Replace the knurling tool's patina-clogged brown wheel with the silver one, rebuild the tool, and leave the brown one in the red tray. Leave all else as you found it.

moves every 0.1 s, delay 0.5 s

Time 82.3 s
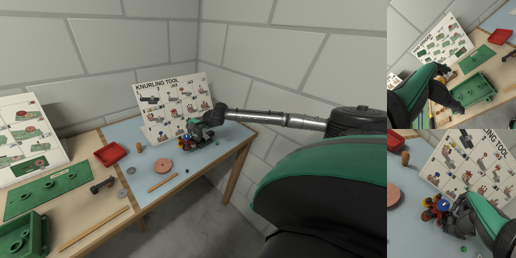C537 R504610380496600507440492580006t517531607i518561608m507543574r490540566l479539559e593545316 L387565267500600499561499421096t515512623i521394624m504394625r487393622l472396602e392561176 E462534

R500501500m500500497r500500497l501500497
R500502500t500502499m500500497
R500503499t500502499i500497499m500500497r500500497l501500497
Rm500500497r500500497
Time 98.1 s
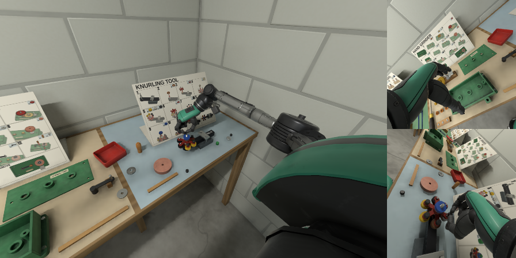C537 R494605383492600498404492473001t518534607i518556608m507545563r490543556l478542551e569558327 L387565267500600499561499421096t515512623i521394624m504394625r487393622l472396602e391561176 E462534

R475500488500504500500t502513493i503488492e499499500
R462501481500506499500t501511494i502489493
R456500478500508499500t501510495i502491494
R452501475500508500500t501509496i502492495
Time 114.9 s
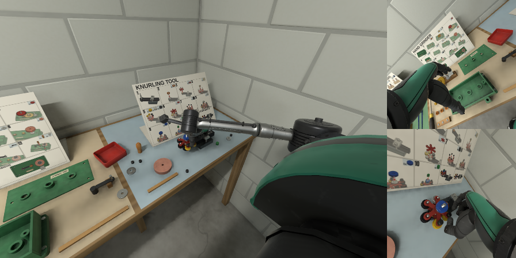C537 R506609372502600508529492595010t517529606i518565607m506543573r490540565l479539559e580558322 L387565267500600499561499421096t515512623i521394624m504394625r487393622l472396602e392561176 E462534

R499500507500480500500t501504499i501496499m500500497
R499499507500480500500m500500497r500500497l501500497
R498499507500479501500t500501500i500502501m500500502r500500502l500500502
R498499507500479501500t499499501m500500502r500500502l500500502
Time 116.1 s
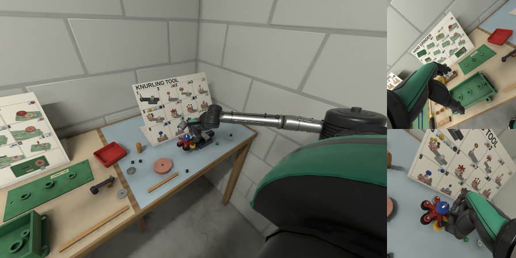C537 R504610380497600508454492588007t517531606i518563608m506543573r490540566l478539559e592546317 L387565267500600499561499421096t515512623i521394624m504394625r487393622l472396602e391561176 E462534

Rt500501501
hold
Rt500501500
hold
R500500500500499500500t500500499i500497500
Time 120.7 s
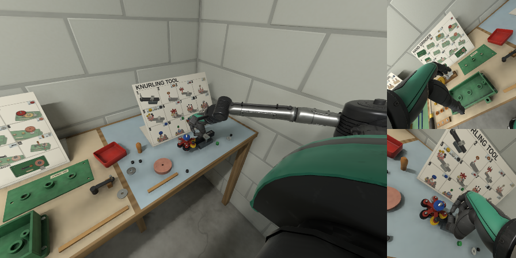C537 R509603376495600507444492582002t517534606i518556608m506545562r490543556l478542550e599535311 L387565267500600499561499421096t515512623i521394624m504394625r487393622l472396602e392561176 E462534

R501536500r500500502
R500526500m500499502
R500516500m500500502r500499501l501500501
R500511499t500501499i500498499m500500501
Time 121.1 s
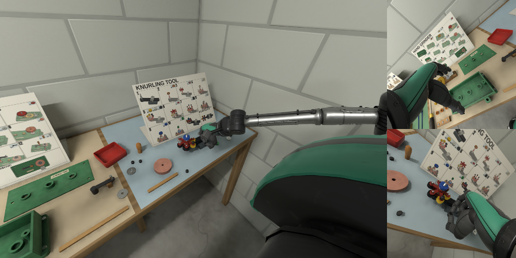C537 R519610367495600507447491584002t517534606i518557608m506545564r490542557l478541551e603529306 L387565267500600499561500421096t515512623i521394624m504394625r487393622l472396602e391561177 E462534

R500506500t500501500i500499500r500501500l500500501
Rt500499500i500501500m500500499r500501499l499500499
Rt500498500
Rt500497500i500503500
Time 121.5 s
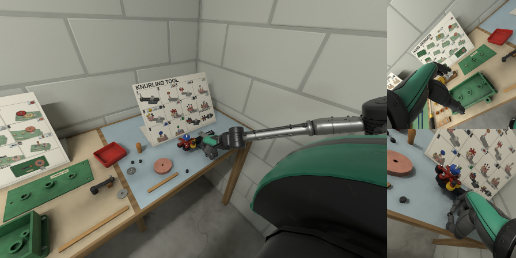C537 R521625365496600506447493584001t517534606i518557608m506544566r490542559l478540553e601535309 L387565267500600499561499421096t515512623i521394624m504394625r487393622l472396602e392561176 E462534

Rt500497500
Rt500495501i499507500m500500501r500499501l501500501
Rt500495501i499508500m500500504r500500502
Rt500497500m500500506r500500502l501500502
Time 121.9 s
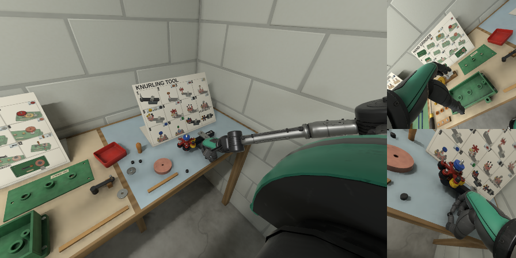C537 R521627366496600506447492584002t517534606i518557608m507544566r490542559l478540554e600536310 L387565267500600499561500421096t515512623i521394624m504394625r487393622l472396602e392561176 E462534

Rm500500506r500500502
Rr500500502l500500502
Rm500500502
Rr500500502l500500502
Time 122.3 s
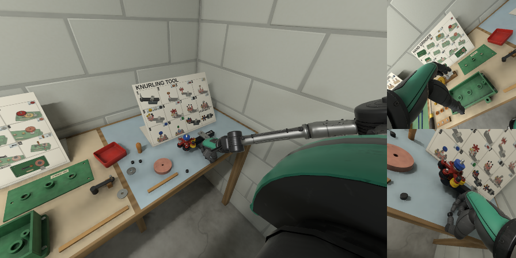C537 R521628366496600506447493584009t517529606i518563608m507544567r490542559l478540553e600536310 L387565267500600499561499421096t515512623i521394624m504394625r487393622l472396602e392561176 E462534

hold
Rr500500502l500500502
R500497500
R500486500r500499501
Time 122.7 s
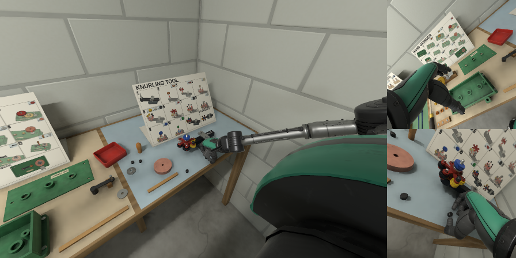C537 R521628366496600506447492584013t517527606i517567608m507544574r490542563l478540557e600536310 L387565267500600499561499421096t515512623i521394624m504394625r487393622l472396602e392561176 E462534

R500471500r500499501l501499501
R499457501
R496452501500501500500r500499501
R492461502500506500500l500500501
R490476502500511500500
R490488503500516500500
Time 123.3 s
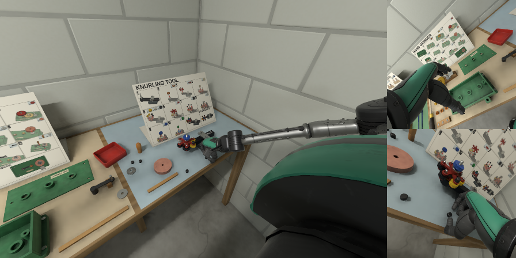C537 R521626366496600506447492584013t517527606i517567608m507544574r490542564l478540558e601535309 L387565267500600499561499421096t515512623i521394624m504394625r487393622l472396602e392561176 E462534

R492494503500518500500
R492496502500519500500
R492497502500519500500
R491498502500519500500
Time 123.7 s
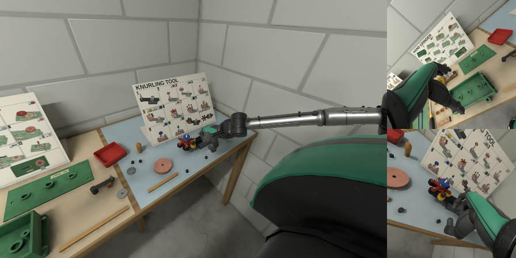C537 R519608366496600507450492586013t517527606i517567608m507544574r490540566l479539559e603528306 L387565267500600499561500421096t515512623i521394624m504394625r487393622l472396602e391561177 E462534

R491498503500519500500
R490499503500519499500
R490500503500519499500
R489500503500519499500
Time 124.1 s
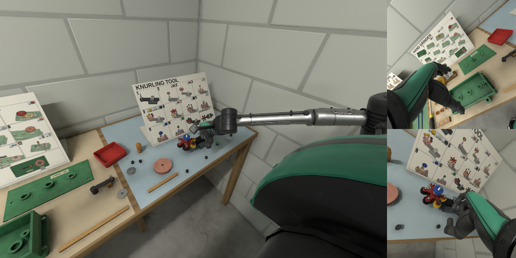C537 R515605367498600508475492597013t517527606i517567608m507544574r490540566l478539560e599536311 L387565267500600499561499421096t515512623i521394624m504394625r487393622l472396602e392561176 E462534

R489500503500519500500
R489500503500519500500
R490500503500519499500
R491500502501516499500
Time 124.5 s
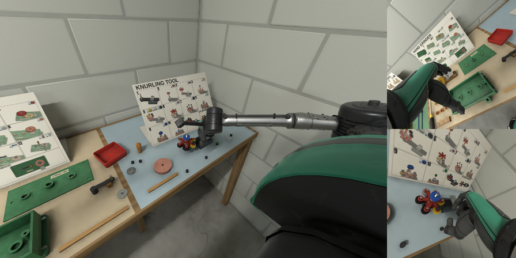C537 R511604369500600508502492600013t517527606i517567608m507544574r490540566l478539560e592545317 L387565267500600499561499421096t515512623i521394624m504394625r487393622l472396602e392561176 E462534

R493500502501512499500
R497500501500506500500
R499500500500502500500
hold
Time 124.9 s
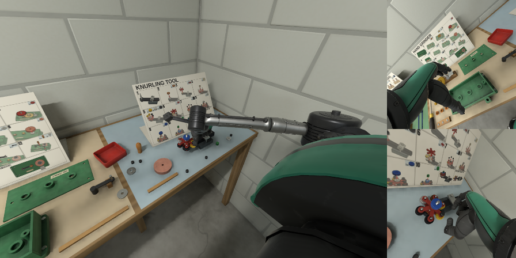C537 R507604370502600507529493595013t517527606i517567608m507544574r490540566l478539560e581555323 L387565267500600499561499421096t515512623i521394624m504394625r487393622l472396602e392561176 E462534

hold
hold
R500507499500502500500
R501513499500503500500t500503500i500497499
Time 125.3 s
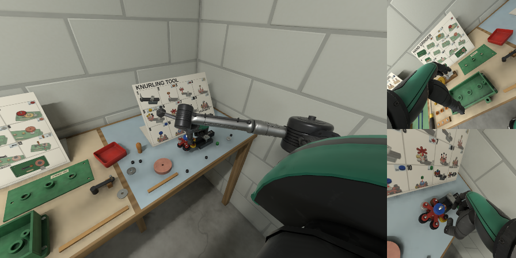C537 R505604371503600507542492590013t517527606i517567608m507544574r490540566l478539560e576558324 L387565267500600499561499421096t515512623i521394624m504394625r487393622l472396602e392561176 E462534

R501516499500503500500t500505500i500494499
R500513500
R499508500i500495500
Ri500495500
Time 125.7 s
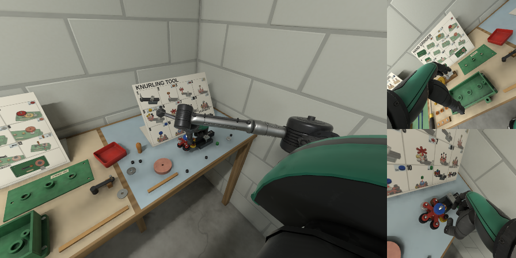C537 R505605371503600507543492590013t517527606i517567608m507544574r490540566l478539560e576558324 L387565267500600499561499421096t515512623i521394624m504394625r487393622l472396602e392561176 E462534

Rt500501500
Rt500502500i500495500
Rt500504500i500501500
Rt500502500i500501500
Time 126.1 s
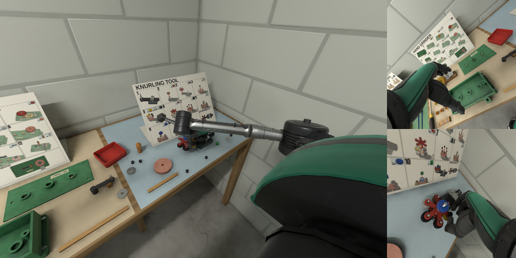C537 R505610370504600507545492589006t517531606i518562607m507544574r490540566l478539560e575560324 L387565267500600499561499421096t515512623i521394624m504394625r488393622l472396602e392561176 E462534

R500500499t501501499i501497498l500500499
R501501500i501495498m500500497r500500497l500500497
R501502500t501501499l501500497
R500503500t500502499m500500497r500500497
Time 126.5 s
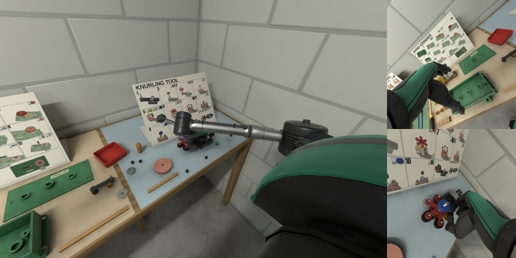C537 R505610370504600507545492589003t517533606i518558608m507544574r490540566l478539560e575560324 L387565267500600499561499421096t515512623i521394624m504394625r487393622l472396602e392561176 E462534

Rm500500497r500500497l501501498
Rm500500497l500500498
Rm500500497r500501498l500500498
hold
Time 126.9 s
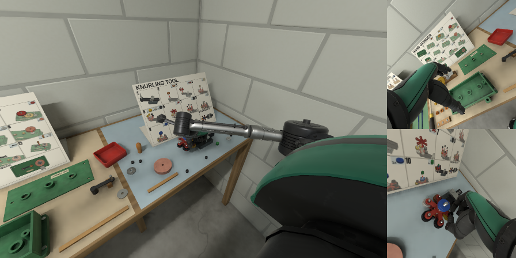C537 R505611370503600507545492589002t518534606i519557607m507544571r490540563l479539557e575560324 L387565267500600499561499421096t515512623i521394624m504394625r487393622l472396602e392561176 E462534

Rt500503499i500495499r499501499l500501499
Rt501509496i502491496
Rt502514493i503486492m500501499r500501498l500501499
Rt502515492i503485491m500501498r500501498l500501498
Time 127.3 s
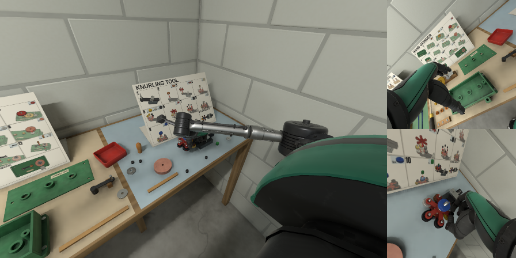C537 R505611370503600507545492589001t518534606i519558607m507544568r490540561l479540555e575561324 L387565267500600499561499421096t515512623i521394624m504394625r487393622l472396602e392561176 E462534

R500500500t502516492m500500497r500501498
R500499500m500500497r500501498l500501498
R500497500t502516491r500501498
R500494500i503484490m500501499e500495502
R501492500
R501489500
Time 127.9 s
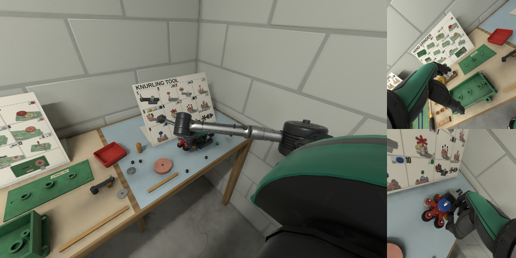C537 R505611370503600507545492589001t517534606i518557608m507545566r490542558l478541553e575561324 L387565267500600499561499421096t515512623i521394624m504394625r488393622l472396602e392561176 E462534

R500486499500500500500
R500484499
R500487499
R500491500
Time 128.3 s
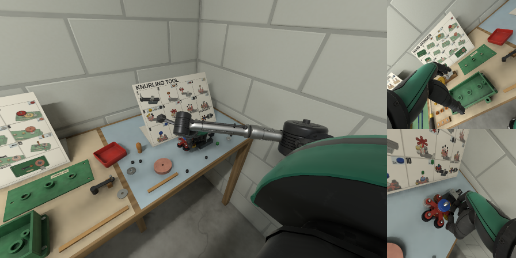C537 R505610370504600507545492589001t517534606i519557608m507545563r490543556l478542551e575560324 L387565267500600499561499421096t515512623i521394624m504394625r487393622l472396602e392561176 E462534

hold
hold
hold
R506496493t502513492i501488492
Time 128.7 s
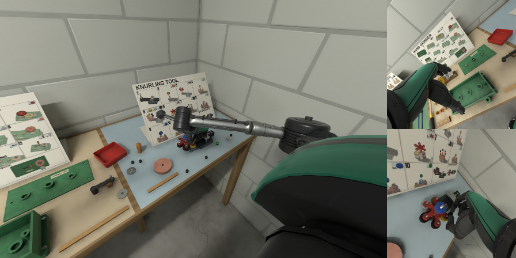C537 R505605370504600507545492589001t517534607i520556608m507545563r490543556l478542551e575558325 L387565267500600499561500421096t515512623i521394624m504394625r487393622l472396602e392561177 E462534

R512495487500501500500t502511494i501490494
R515510484t502509495i500492495
R513531485500501500500t502508496
R508545490t502507496i500493496
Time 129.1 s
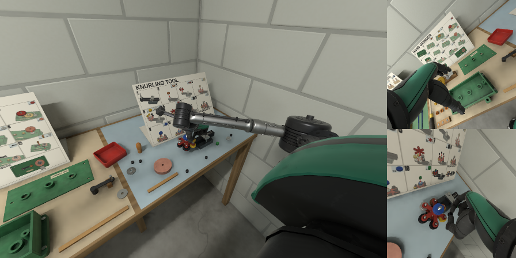C537 R505603370504600507545492589001t517534607i520556608m507545563r490543556l478542551e575558325 L387565267500600499561499421096t515512623i521394624m504394625r487393622l472396602e392561176 E462534

R503547496t502506497i500494497
R500539500
R500529500t501506497i500495497
R500519500e497504500
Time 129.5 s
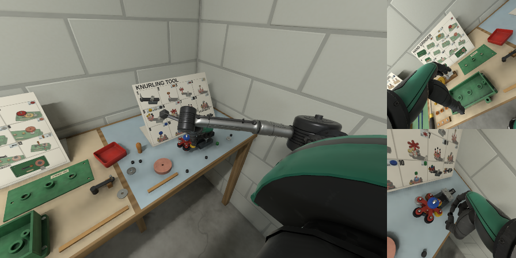C537 R510608365504600507546492588001t517534606i520556608m507545563r490543556l478542551e580557323 L387565267500600499561500421096t515512623i521394624m504394625r487393622l472396602e391561177 E462534

R501513499t500504498i500496498
R500506500t500501499i501499499
Rt500499500i501500500
Rt500498500i500501500
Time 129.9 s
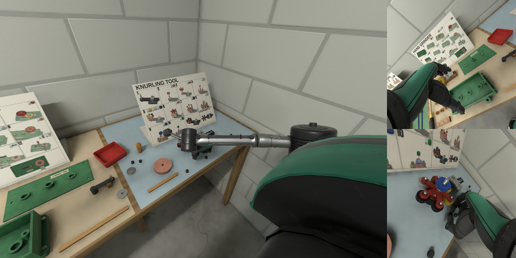C537 R511623364504600507547492588002t518534607i519556608m507545563r490543556l478542551e580561321 L387565267500600499561499421096t515512623i521394624m504394625r488393622l472396602e392561176 E462534

Rt500498500i500502500
Rt500497500i500503500
Rt500495500i500507499m500499502r500499501l500499501
Rt500494500i499508500m500499505r500500503l500500503
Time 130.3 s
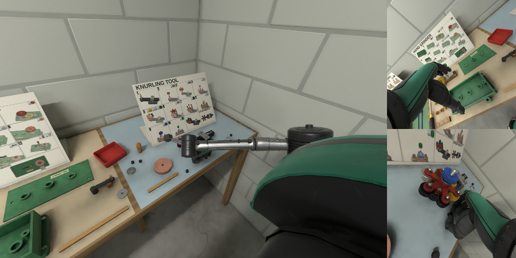C537 R511628364504600507547492588002t518534607i519557608m507545563r490543556l478542551e579562321 L387565267500600499561499421096t515512623i521394624m504394625r487393622l472396602e392561176 E462534

Rt499497500m500498507r500499504l500499504
Ri499503500m500499507r500497504l501498506
Rm500500506r500497504l501498504
Rr500498504l500500502
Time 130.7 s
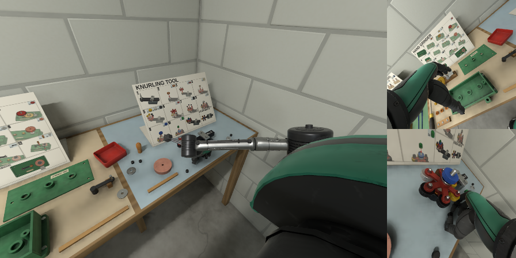C537 R511628364504600507547492588008t518530607i519561608m507545563r490543556l478542551e579562321 L387565267500600499561499421096t515512623i521394624m504394625r487393622l472396602e392561176 E462534

Rr500500502l500500502
Rr500500502
hold
R500497500r500500502l501499501
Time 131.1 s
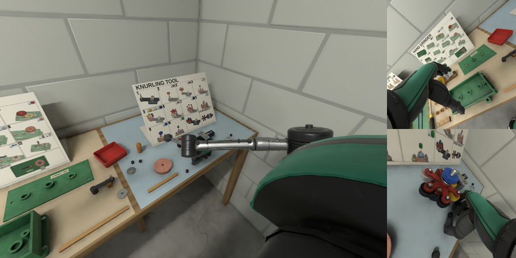C537 R511628364504600507547492588014t517526607i518567608m507543572r490540562l478540557e579562321 L387565267500600499561499421096t515512623i521394624m504394625r487393622l472396602e392561176 E462534

R500486500r500501501
R500473500r500501501
R500459500
R500450500
R500446500
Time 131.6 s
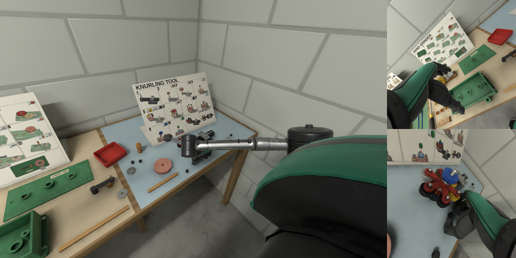C537 R511627364504600507547492588014t517527607i518567608m507544574r490539565l478540559e579562321 L387565267500600499561499421096t515512623i521394624m504394625r487393622l472396602e392561176 E462534

R500448500
R500457500
R500468500
R500482500
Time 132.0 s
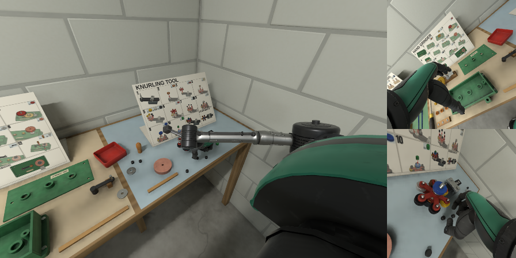C537 R511615363503600507547492588014t517527607i518567608m507544574r490540566l479539560e581559321 L387565267500600499561499421096t515512623i521394624m504394625r487393622l472396602e392561176 E462534

Re499495502
hold
hold
hold
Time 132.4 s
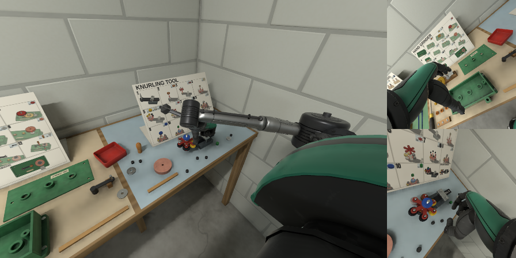C537 R511594363503600507546492588014t517527607i518567608m507544574r490540566l479539560e582553323 L387565267500600499561499421096t515512623i521394624m504394625r487393622l472396602e392561176 E462534

hold
Rt501498504i499504506
Rt501488513i497515514
Rt500474517i497529516
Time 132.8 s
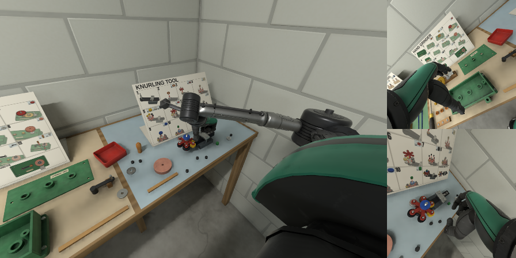C537 R511593363504600507547492588014t517527607i518567608m507544574r490540566l479539560e582552323 L387565267500600499561499421096t515512623i521394624m504394625r487393622l472396602e392561176 E462534

Rt499467511i499532508
Rt499474504i501520501
Rt498487499i501508498
Rt498495499
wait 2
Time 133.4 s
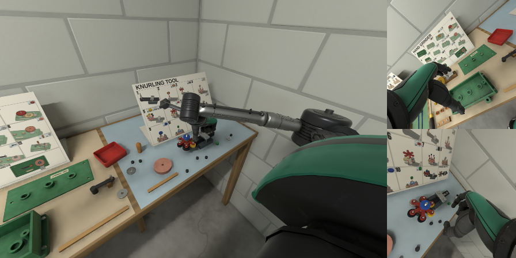C537 R511593363504600507547492588045t518508623i514592625m507544574r490540566l479539560e582552323 L387565267500600499561499421096t515512623i521394624m504394625r487393622l472396602e392561176 E462534

hold
hold
R497500502499498500500t500507501i500499500
R494501505499495500500t500513501i500493500
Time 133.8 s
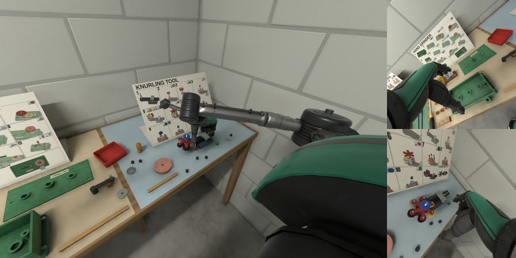C537 R511593363504600507547492588069t516488623i515602625m507544574r490540566l479539560e582552323 L387565267500600499561499421096t515512623i521394624m504394625r488393622l472396602e392561176 E462534

R493501506499494500500t500516501i500490500
R493501505499494500500t500513500
R492502506499493501500t500513500i500491499
R491502508499491501500t500513500i500489500
R490502508498490501500t500506500i500488500
R489502508498490501500t500504500i500495500
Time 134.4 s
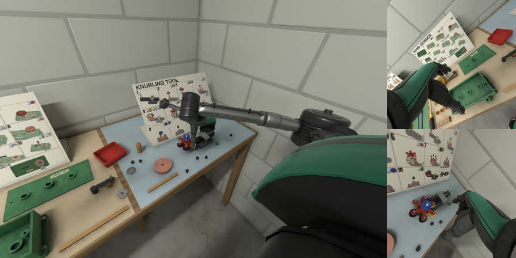C537 R510593364504600506544493590061t515495624i515598626m507544574r490540566l479539560e581552324 L387565267500600499561499421096t515512623i521394624m504394625r488393622l472396602e392561176 E462534

R490503508499491501500t500502500i500496500
R490503509499491501500
R489502509498490501500i500496500l500500499
R489502508498490501500t500506499i500491499m500500498r500500497l500500498
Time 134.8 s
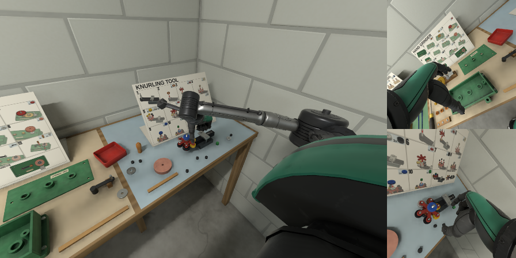C537 R506594367502600505533495594034t515514624i515582625m507544574r490540566l479539560e580552324 L387565267500600499561499421096t515512623i521394624m504394625r488393622l472396602e392561176 E462534

R491502506499492501500t500501500i500498500m500500501r499500500l500500499
R493501505499494500500i500503500r500500501l500500501
R495501505499495500500l500500501
R495501504500495501500
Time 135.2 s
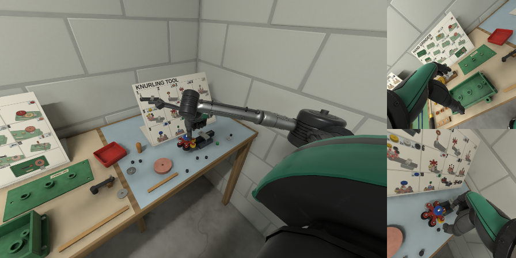C537 R502595370501600503522497598029t515516624i515577625m507544574r490540566l479539560e579553324 L387565267500600499561499421096t515512623i521394624m504394625r487393622l472396602e392561176 E462534

R497500502500497501500
R499500501
hold
R500500500
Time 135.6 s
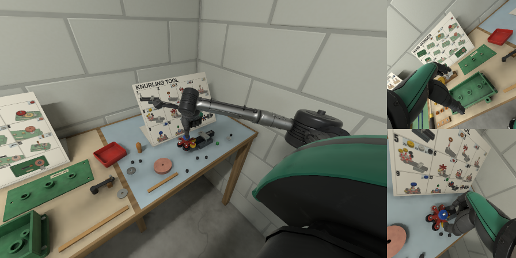C537 R498596373501600500510500600025t515518624i515574625m507543574r490540565l479539559e578553325 L387565267500600499561499421096t515512623i521394624m504394625r487393622l472396602e392561176 E462534

hold
hold
R500507500
R500515500t500503500i500498500
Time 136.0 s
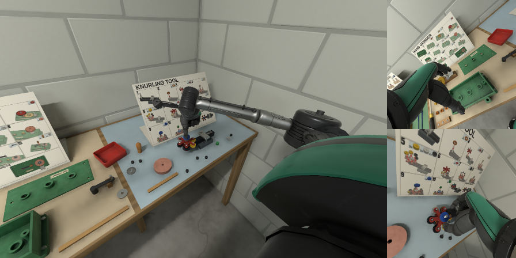C537 R496596374500600500505500600027t515517624i515576625m507544575r490540566l479539560e578553325 L387565267500600499561499421096t515512623i521394624m504394625r487393622l472396602e392561176 E462534

R500518500t500506500i500495500
R500515500
R500508500t500504500i500496500
Rt500504500i500496500
Rt500504500i500496500
Rt500504500i500496500
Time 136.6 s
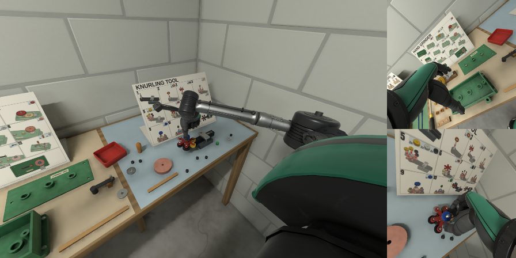C537 R496601374500600500505500600024t515520624i515574625m507544575r490540566l479539560e578555325 L387565267500600499561499421096t515512623i521394624m504394625r487393622l472396602e392561176 E462534

Rt500499500i500496500
Ri500495500
Rt500509498i500492498m500500499
Rt502529490i504475490m500500497r500500497l500501498
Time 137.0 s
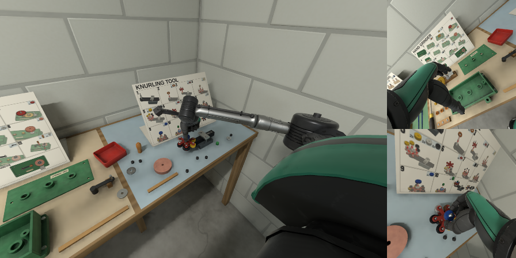C537 R496603374500600500505500600016t515525624i515569625m507544575r490540566l479539560e578555324 L387565267500600499561499421096t515512623i521394624m504394625r487393622l472396602e392561176 E462534

Rt505544480i508461479l501500497
Rt506547476i509458475m500500497r500500497l501500497
Rt506547475i509457474m500500497r500500497l501501497
R500499500m500500497r500500497l501500498
Rm500500497r500500497l500500498
Rt506545476m500500497r500500497l500500498
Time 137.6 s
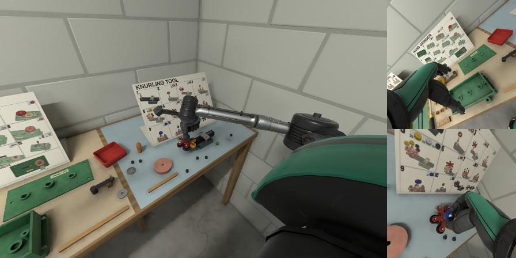C537 R496603374500600500505500600012t515527624i516565625m507544572r490540564l479539558e578555324 L387565267500600499561499421096t515512623i521394624m504394625r487393622l472396602e392561176 E462534

hold
Rm500500497r500501498l500501498
R500499501500498500500
R500499501500490500500m500500497r499501498l500501498
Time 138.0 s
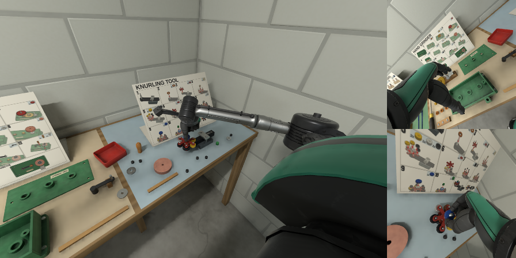C537 R496603374500600500505500600011t515529624i515566625m507544569r491540561l479540555e578555324 L387565267500600499561499421096t515512623i521394624m504394625r488393622l472396602e392561176 E462534

R500499501500482500500
R500499501500477500500
R500499501500476500500m500501499r500502499l500501499
R500499501500475501500
R500499501500475501500
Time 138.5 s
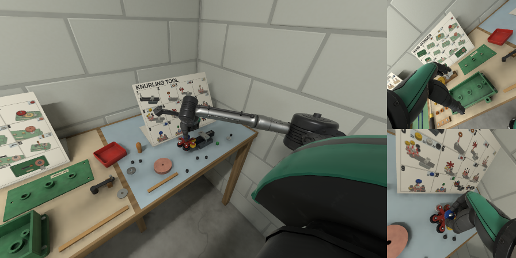C537 R496603374500600500503500600011t515529624i515565625m507544565r491541558l479541552e579555324 L387565267500600499561499421096t515512623i521394624m504394625r487393622l472396602e392561177 E462534

R500499501500476501500
R500499502500476501500
R500499502500475501500
R500499501500475500500
